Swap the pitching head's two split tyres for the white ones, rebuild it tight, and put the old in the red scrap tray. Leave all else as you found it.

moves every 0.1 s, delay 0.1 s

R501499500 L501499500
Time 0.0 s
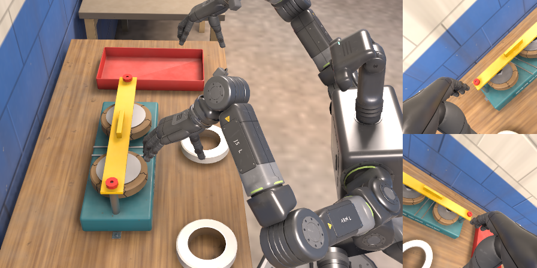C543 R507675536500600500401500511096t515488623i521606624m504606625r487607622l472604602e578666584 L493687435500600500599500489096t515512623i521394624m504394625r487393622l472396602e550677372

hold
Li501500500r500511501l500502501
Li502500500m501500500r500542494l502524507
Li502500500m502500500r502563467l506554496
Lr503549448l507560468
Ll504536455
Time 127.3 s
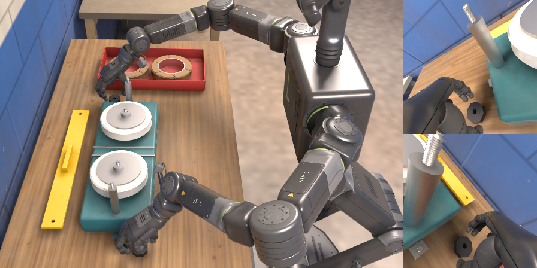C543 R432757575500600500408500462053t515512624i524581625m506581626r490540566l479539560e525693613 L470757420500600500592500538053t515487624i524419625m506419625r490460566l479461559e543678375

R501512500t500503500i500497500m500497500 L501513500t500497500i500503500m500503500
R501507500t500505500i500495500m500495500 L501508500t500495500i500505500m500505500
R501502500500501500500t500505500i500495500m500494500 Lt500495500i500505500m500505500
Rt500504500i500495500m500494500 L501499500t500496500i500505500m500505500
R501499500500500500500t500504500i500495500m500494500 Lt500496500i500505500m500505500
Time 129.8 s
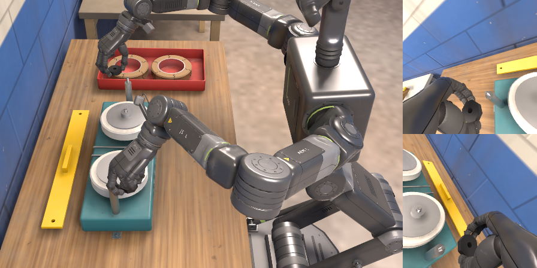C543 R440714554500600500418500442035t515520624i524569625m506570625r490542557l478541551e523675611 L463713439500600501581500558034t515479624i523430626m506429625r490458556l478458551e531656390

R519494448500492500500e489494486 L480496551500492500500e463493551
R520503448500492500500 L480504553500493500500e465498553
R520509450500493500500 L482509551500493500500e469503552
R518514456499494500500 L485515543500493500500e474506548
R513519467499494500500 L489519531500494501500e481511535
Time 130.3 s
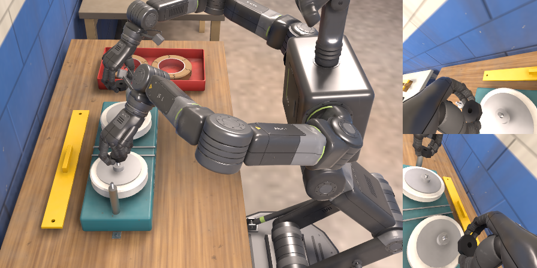C543 R448716530500600500426500433035t515520624i524569625m506570625r490543556l478542551e518674604 L453715463501600500573499568034t515479624i523430626m506429625r490458556l478458551e516655415

R508520480500495500500 L494520518500496501500e487511523
R504519491500497500500 L498520508
R502513497 L500513502
hold
L501501499
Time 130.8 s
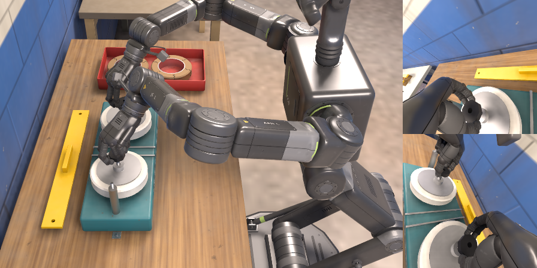C543 R450724525500600500429500429035t515520624i524569625m506570625r490543556l478542551e517677602 L451724468500600500571500571034t515479624i523430626m506429625r490458556l478458551e512659421

hold
hold
L501499499500499500500
hold
R501501499 L502501500
R501505498 L502504500
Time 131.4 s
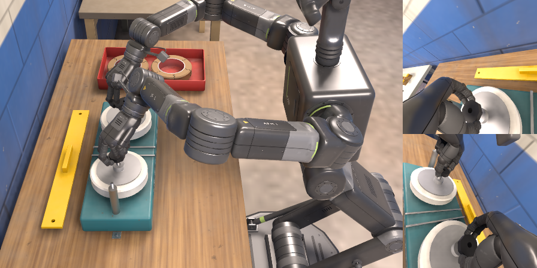C543 R450724525500600500429500429035t515520624i524569625m506570625r490543556l478542551e517677602 L451724468500600500570500571034t515479624i523430626m506429625r490458556l478458551e512660421

R501507498 L501506499
R499505498 L500505499
R499502498 L500503499
R501500498 L501500498
R503500498 L503500498
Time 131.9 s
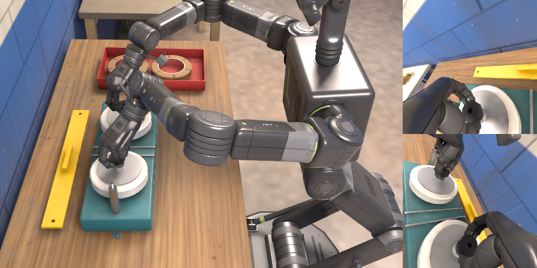C543 R449726524500600500429500429035t515520624i524569625m506570625r490543556l478542551e516679602 L451726468500600500570500571034t515479624i523430626m506429625r490458556l478458551e511661421

R504500499 L504500499
R504500501 L503500501
R502500502 L501500502
R500501502t503521495i499491498 L500500502
R498501500t503524494i498489497m500488497 L498499500
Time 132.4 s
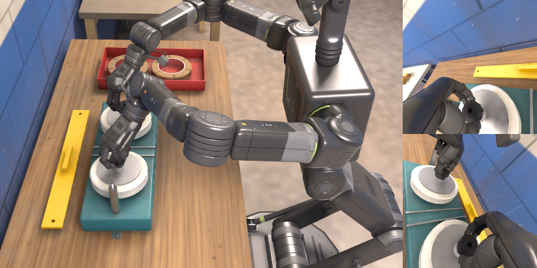C543 R450727525500600500429500429034t515520624i524569625m506570625r490543556l478542551e517679602 L451727468500600500570500571034t515479624i523430626m506429625r490458556l478458551e511661421

R499500499 L499499499
R501500498 L501500499
R502500499 L502501499
R502500499t502526493i499488497m500488496
hold
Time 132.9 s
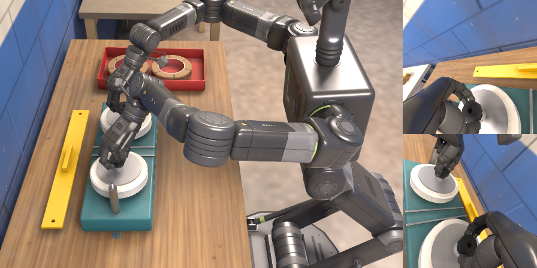C543 R450728524500600500429500429034t516520624i524569625m506570626r490543556l478542551e516679602 L451728468500600500570500571034t514479624i523430626m506429625r490458556l478458551e511662421

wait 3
Rt501527493m499487496 L502498499
Rt501527492m499487495
Rm500487495
Ri498488497
hold
hold
Rt501514497i499494498m500493498 Lt501486497i499507498m500506498r500499500
R502498499500501501500t500499500i501500500m500499500 L502498499500501500500t499500500i500501500m500501500r500500499
Ri500501500m500501500 Lt500501500i500499500m500499500r500501500
R502499500500500500500t500499500i500502500m500502500 L501498499500500500500t500501500i500499500m500499500r500501500
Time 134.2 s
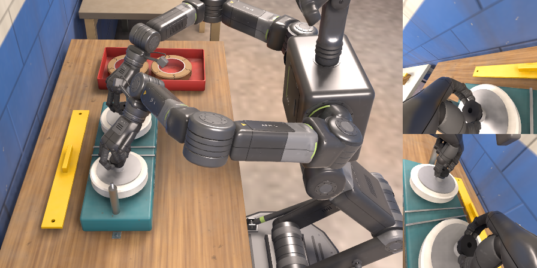C543 R450728524500600500429500430037t516519624i524570625m506571626r490543556l478542551e517679602 L451728468500600500571500571037t514480624i524429626m506428625r490458556l478458551e511662420

R501499500t500499500i500502500m500502500 Lt500501500i500498500m500498500
R499499500t500498500i500502500m500502500 L499499500t500502500i500498500m500498500r500499500
R488499504t500496500i500505500m500506499r500500503l500499503 L489500503t500504500i500495500m500496500r500501502l500501503
R481499505t500497500m500505499r500499504 L482500504t501503500r500501506
R497500490t499499500m500503500r500497504l501498506e495504493 L498500490t501500500r500501504l501502506e502499494
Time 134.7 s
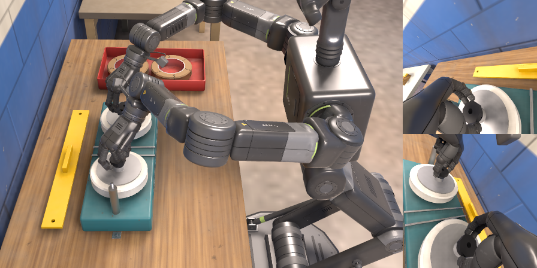C543 R447728525500600500429500430046t516514624i524575625m506576625r490542558l478541553e515680601 L449727469500600500571500571046t514485624i524424626m506424625r490459558l478459552e510663423

R522500474t499501500r500498505e497495495 L523500474r500500503e513492472
R536498481r500499505l500500503 L535498481r500499504l500500503
R529496501t504506500r500501503l500500502 L529498500t496495500l500500502
R501498527r500500502 L502499527r500500502
R475500537r500500502 L476500537t500499500r500500502
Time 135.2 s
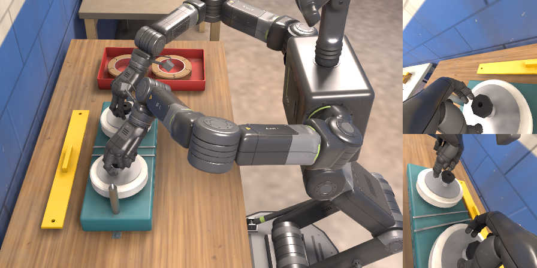C543 R455727522500600500429500430047t515516624i524577625m506578626r490540564l478540558e518679604 L457727465499600500570500571046t515484625i524422626m506423625r490459564l478460558e512660418

R464501522m500497499l501500501 L465500522i501503499l501500501
R473501499i499498500m499494499 L474500499i501506499r500501501
R502499472i498497500m500499500e489495483 L502499473i500501500m501503500e507497477
R528496462i499499500e495491491 L527498462e516491462
R538497478e505493507 L537497477
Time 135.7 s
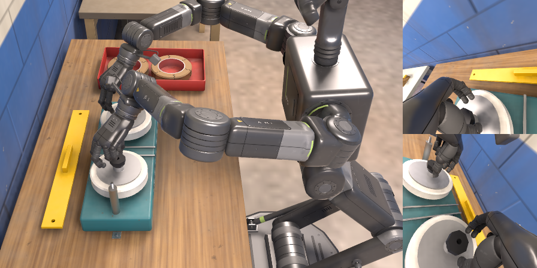C543 R446728524501600500429500430048t511514624i523577625m506577625r490540566l479539559e515679600 L448728468500600500571500571047t518486625i524423625m506423625r490460566l479461559e512661419

R530497501 L528498501t495496499
R499500528 L500499528
R474501537 L474500537
R464502522 L465501522t500500501
R473501499m499495499 L475500499t501500500i500505499
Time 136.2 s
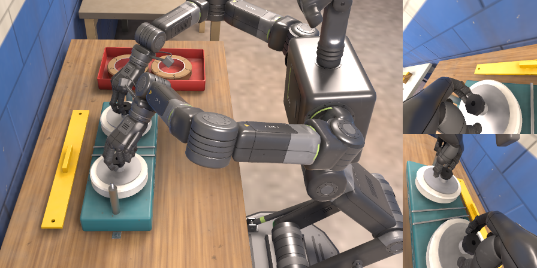C543 R449728528500600500429500429048t515516624i524580626m507579626r490540566l479539559e517680604 L451728471500600500570500571048t514483624i524421626m506420626r490460566l479461559e510663425

R503499473e489495483 L503498473i500501500e508496477
R528497462 L528498462e515490462
R538497478 L537498478
R529497501 L528499502t495496500
R499500528m500501500 L499500528
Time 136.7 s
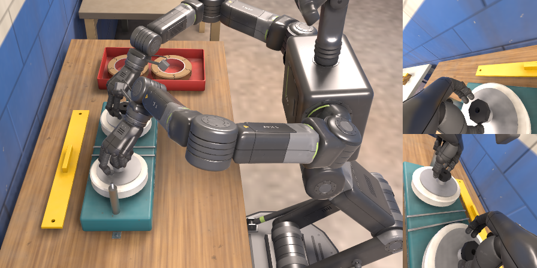C543 R454728520500600500429500429046t515516624i523577625m506577625r490540566l479539559e517678603 L456728463499600500570500571046t516485624i524423626m506423626r490460566l479461559e513660416

R474501537 L474500537
R464501522m499498500 L465500522
R473501499m499495499 L475500499i501505499
R502499473e490500485 L502499473i500501500e507497477
R528497463e494491490 L527498462e516491462
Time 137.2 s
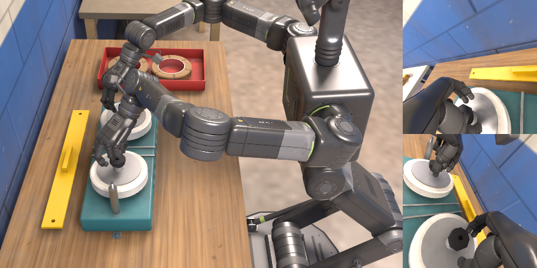C543 R444729527501600499429500430046t515517624i523577625m506577625r490540566l479539559e515680600 L446728471501600500570500571045t515484624i524423625m506423626r490460566l479461559e510663423

R538497478 L537497478
R529497501 L528498501
R499499528 L499499528
R474501537 L474501538t500499500
R464501523m500498500 L465501523
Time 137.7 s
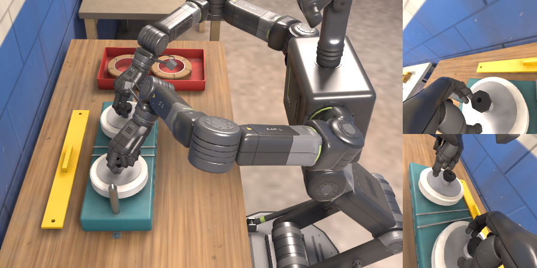C543 R453727525499600500429499429048t515516624i523577625m507582626r490540566l479539559e518679604 L455728468499600500570500571048t514484624i523418626m506423626r490460566l479461559e511662422

R473501499m500495500 L475500499i501505499
R502498473m500499500e489495483 L502498473i500501500m500503499e508496477
R528497462e495491491 L527497462e515491462
R538497478 L537498478e513490471
R529498501 L528499501m500499500
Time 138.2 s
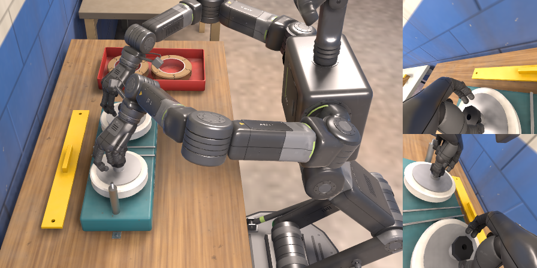C543 R451728521500600500429500430049t512513624i523577625m506577625r490540566l479539559e515677601 L452728464500600500571500571048t517487625i524423626m506423625r490460566l479461559e513660415

R499500528 L500500528
R476501537 L476500537
R477501519 L478500519
R494501495i500498500m499495499 L495500495i501505499
R506499484m500499500 L506499484m501504500
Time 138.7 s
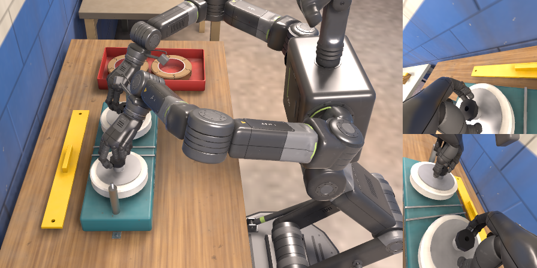C543 R448729528500600499429500429047t515517624i524579625m506578625r490540566l479539559e517679604 L450728471500600500570500571047t515484625i524422626m506420625r490460566l479461559e511662423

R506496488i500498500 L506498488m500503500
Lm500501500
hold
R500500500
Ri500501500
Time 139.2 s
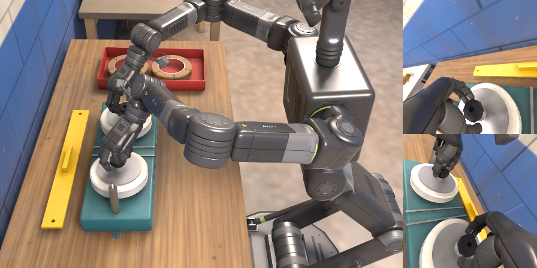C543 R450728525500600500429500430045t515517624i524577626m506577625r490540566l479539559e517679603 L452728468500600500571500571045t515483625i524423625m506423625r490460566l479461559e511662420

R500499500 L499498500
R489498503 L489498503
R481499504e493500490 L481499503
R497499489e494495490 L498500489e502499494
R521499474t498502500 L522500474t501499500e512492472
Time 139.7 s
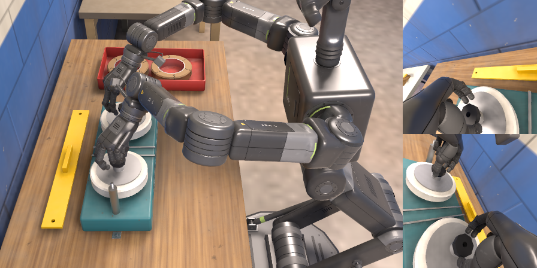C543 R445728526500600500429500430048t516514624i524578625m506577625r490540566l479539559e515678600 L447728469500600500571500571046t514485625i524423625m506423625r490460566l479461559e510663422

R535498480 L535498480t499498500
R530498500t504506500 L529499500t496495499
R502499527 L501498526
R476500537500500500500t501501500 L476499537t500499500
R465501522 L465500523t500501500i500502500
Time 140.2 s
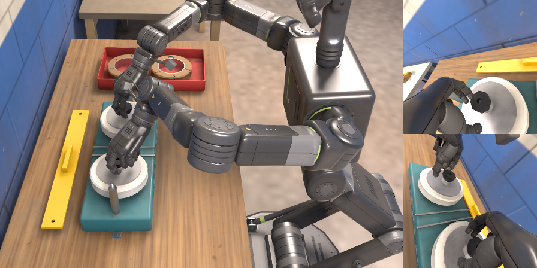C543 R453728525499600500429499429048t515517624i524578625m507582626r490540566l479539559e518678605 L455728468500600500570500572047t515483624i524419625m506423625r490460566l479461559e511662422

R473501499t500499500i499497500m499495499 L475500499i500504500
R502499473m500499500e489495483 L502499473e507496477
R527497462i500499500e495491491 L528498462e515490461
R538497477e504492505 L537498478
R529498501t505505500 L528499501t496495500
